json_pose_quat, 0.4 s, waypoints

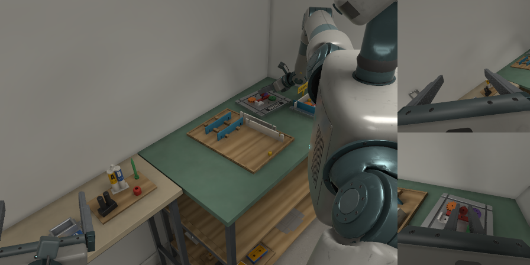R 261 -951 79, 68 -46 -57, -56 -83 0, 25. L 651 224 469, 57 -82 -7, -79 -53 -30, 128. Base. Camera 238 546 901, 21 -78 -59, -98 -20 -9
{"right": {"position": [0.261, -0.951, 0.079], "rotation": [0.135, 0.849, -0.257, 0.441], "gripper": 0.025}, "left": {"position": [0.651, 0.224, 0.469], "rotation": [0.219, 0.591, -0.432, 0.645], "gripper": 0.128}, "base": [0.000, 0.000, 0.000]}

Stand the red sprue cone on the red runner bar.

{"right": {"position": [0.260, -0.949, 0.069], "rotation": [0.132, 0.849, -0.255, 0.444], "gripper": 0.019}, "left": {"position": [0.651, 0.225, 0.469], "rotation": [0.219, 0.590, -0.432, 0.646]}}
